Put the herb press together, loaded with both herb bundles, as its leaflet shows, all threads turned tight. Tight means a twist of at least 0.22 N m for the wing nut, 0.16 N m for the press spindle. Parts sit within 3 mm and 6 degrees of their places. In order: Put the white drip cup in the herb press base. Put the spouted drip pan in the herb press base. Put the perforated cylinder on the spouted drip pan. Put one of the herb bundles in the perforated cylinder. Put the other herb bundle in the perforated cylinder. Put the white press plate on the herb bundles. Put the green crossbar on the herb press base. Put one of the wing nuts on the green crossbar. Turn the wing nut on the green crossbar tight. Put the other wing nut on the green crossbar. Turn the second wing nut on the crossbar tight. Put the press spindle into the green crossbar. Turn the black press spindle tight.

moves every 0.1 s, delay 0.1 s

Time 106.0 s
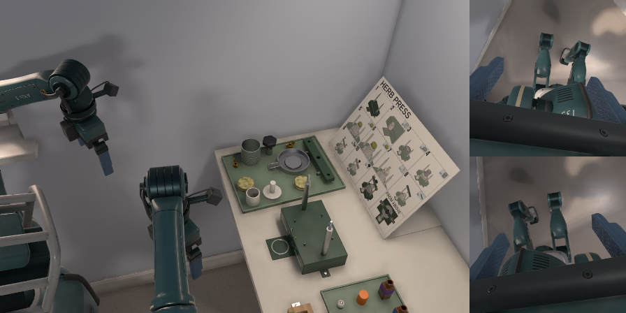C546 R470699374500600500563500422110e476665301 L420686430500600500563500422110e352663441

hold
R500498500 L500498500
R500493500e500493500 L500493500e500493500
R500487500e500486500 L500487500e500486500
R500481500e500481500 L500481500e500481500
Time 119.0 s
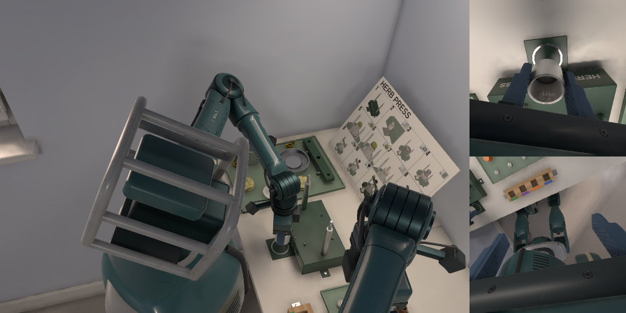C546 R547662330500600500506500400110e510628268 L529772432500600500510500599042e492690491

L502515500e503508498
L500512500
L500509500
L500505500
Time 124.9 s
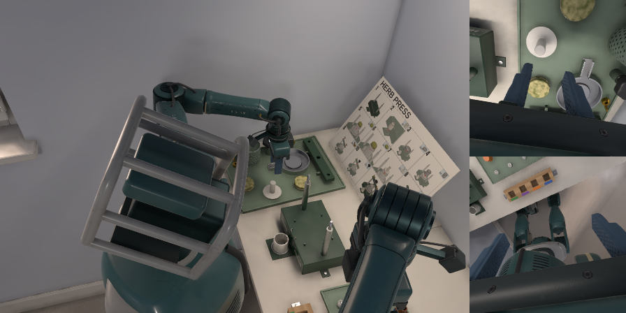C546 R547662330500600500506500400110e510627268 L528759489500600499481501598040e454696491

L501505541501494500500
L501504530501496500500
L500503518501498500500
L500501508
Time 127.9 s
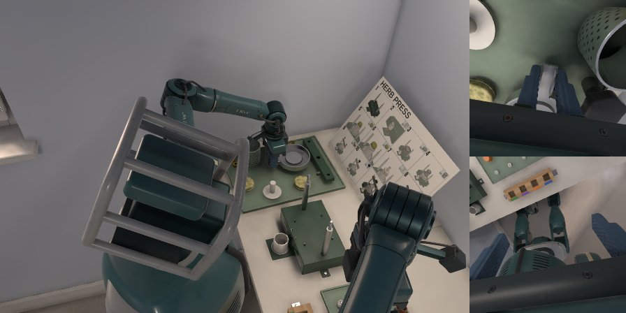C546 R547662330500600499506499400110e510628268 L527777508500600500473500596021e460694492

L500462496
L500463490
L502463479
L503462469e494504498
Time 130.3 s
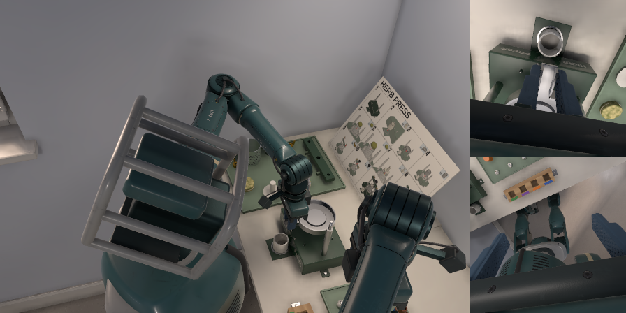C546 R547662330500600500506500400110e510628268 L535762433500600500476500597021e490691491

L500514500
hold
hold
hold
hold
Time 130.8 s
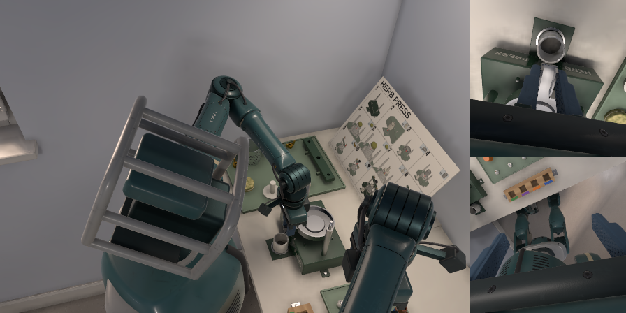C546 R547662330500600500506500400110e510627268 L535765433500600500476500597021e491692491

L500505500
L500511500
L500512500
L500509501500500499500
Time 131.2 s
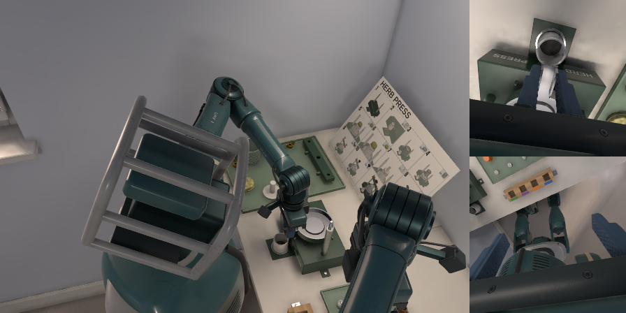C546 R547662330500600500506500400110e510627268 L535769433499600500476500597021e492692491

L500508500
L500508500
L500505500
hold
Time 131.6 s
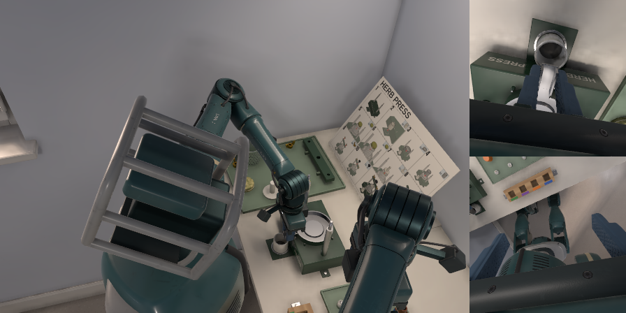C546 R547662330500600500506500400110e510627268 L535772434500600500476500597021e492694491

hold
L500501499500500501513
hold
L500501500
hold
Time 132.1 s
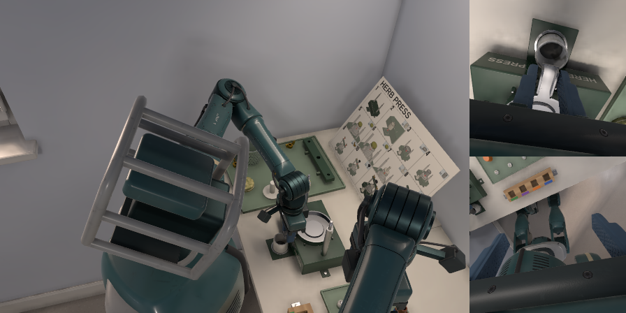C546 R547662330500600500506500400110e510627268 L535772433500600501476499597034e493694491

L500494500
L500483500
L499474501
L499468503
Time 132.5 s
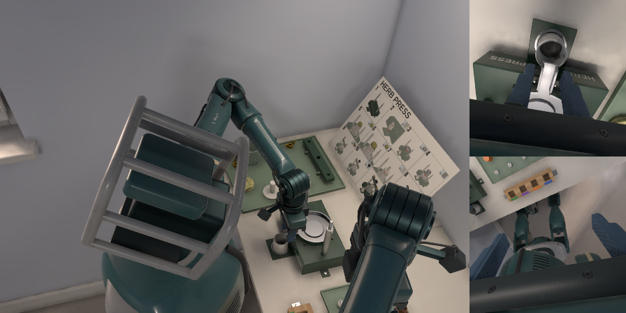C546 R547662330500600500506500400110e510627268 L535769433500600500476500597034e492693491

L498470510500502500500
L495476519500503500500
L491485531500504500540
L488495541500506500540
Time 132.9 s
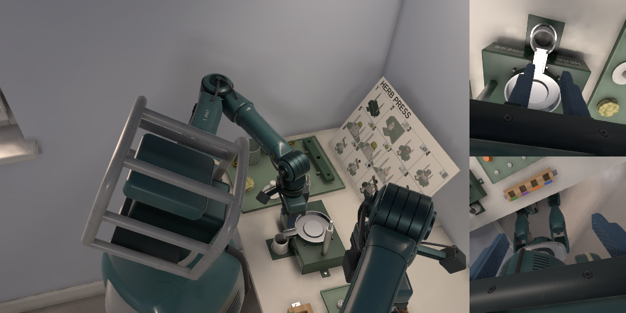C546 R547662330500600500506500400110e510627268 L533756439500600500479500598034e479691493

L487500547500507500540e450505498
L487501548500507500535e452507495
L487501548501507500500e458507494
L487502548501508500500e464504493
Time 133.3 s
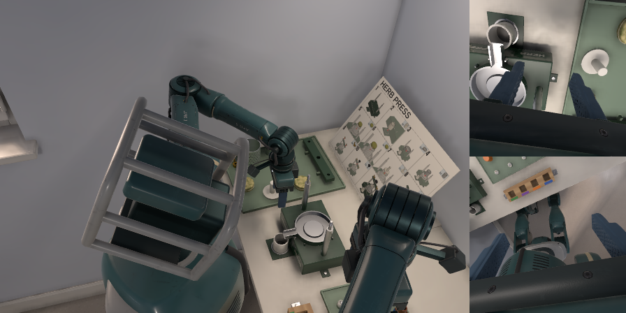C546 R547662330500600500506500400110e510628268 L528755457500600499487501599065e462692493

L486502549501508500500e468503492
L486501549501507500500e474502492
L487501548500507500500e481502493
L487501548500507500500e485502494
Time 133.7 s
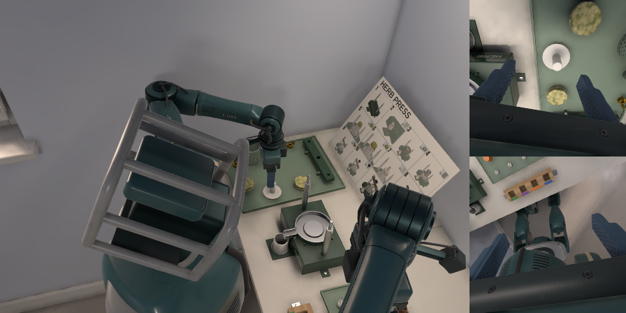C546 R547662330500600500506500400110e510628268 L521756481500600500500500600082e446694489

L487502548501507500500e488502495
L487501548501507500500e493500497
L487501548501507500500e496502498
L487501546501507500500
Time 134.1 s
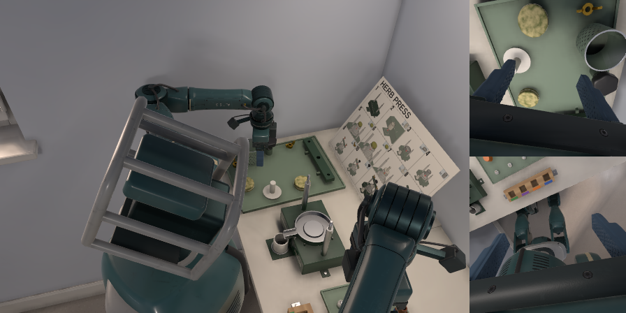C546 R547662330500600500506500400110e510628268 L516756500500600499509501600082e443695487

L490501539501506500500
L492501529501505500500
L496500518
L498500508
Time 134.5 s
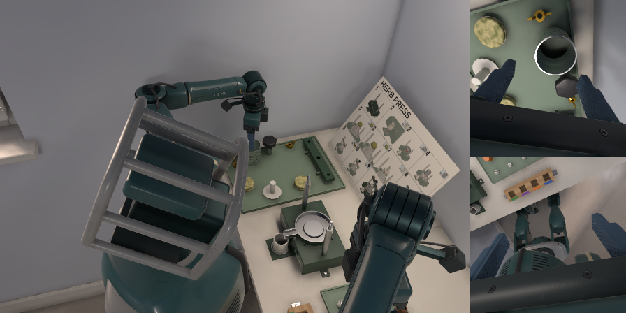C546 R547662330500600500506500400110e510628268 L511757518500600500519500598082e443694487

hold
hold
hold
L499510499
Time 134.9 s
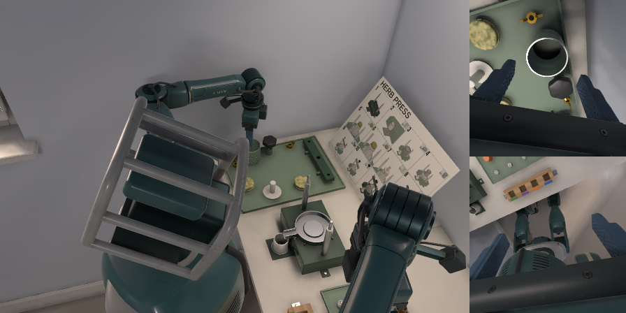C546 R547662330500600500506500400110e510628268 L511757519500600500519500598082e443694487

L498520499
L499525500e501504500
L499525500
L500521500
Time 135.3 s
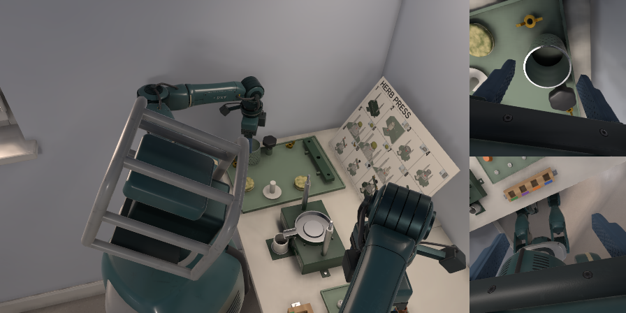C546 R547662330500600500506500400110e510628268 L510767519500600500519500598082e444695488

L500516500
L500509500
hold
hold
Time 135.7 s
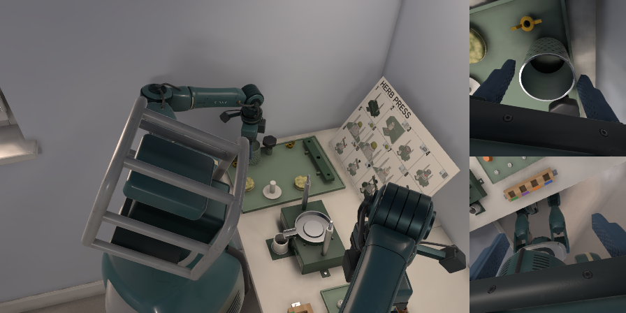C546 R547662330500600500506500400110e510628268 L510771519500600500519500598082e445695488

L500500500500500500472
hold
hold
hold
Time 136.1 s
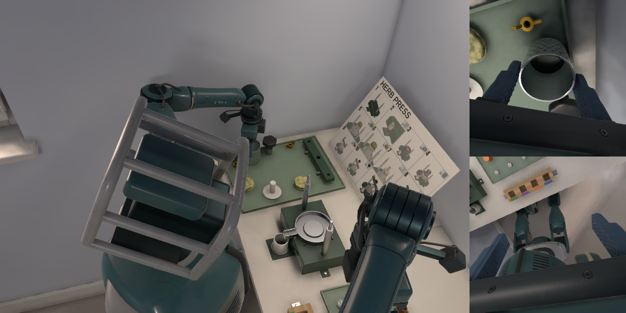C546 R547662330500600500506500400110e510628268 L510771519500600500519500598066e445695488

hold
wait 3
L500488500
L500475500
L500467500
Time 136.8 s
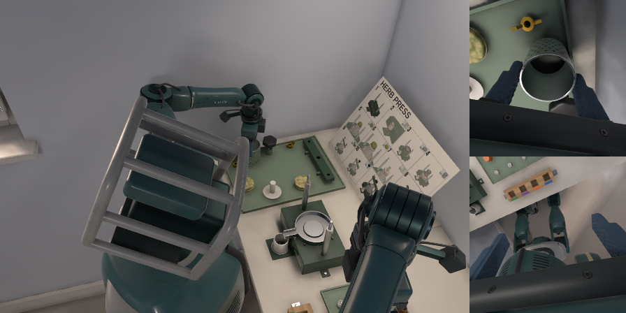C546 R547662331500600499506499400110e510628268 L510769519500600500519500598065e445695488

L500464499e495501498
L502464495500501500500e496503498
L505464489
L511467478
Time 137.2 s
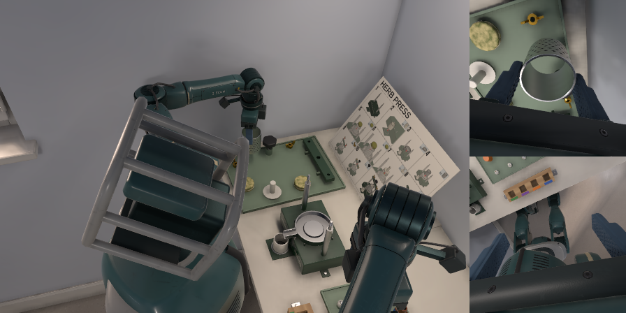C546 R547662330500600499506499400110e510628268 L510754518500600500519500598065e442695487

L517470468499501500500
L520472462
L521473460500501501500e514499506
L521474459500501501500e519501507
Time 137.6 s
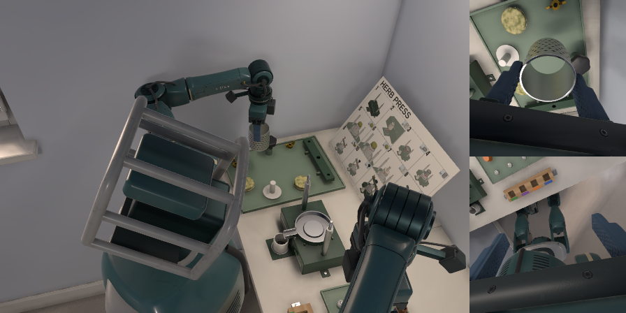C546 R547662330500600499506499400110e510627268 L517740505501600500521500598065e444694488

L522474459499502500500
L522474460
L521475460500501500500
L522474459500501500500
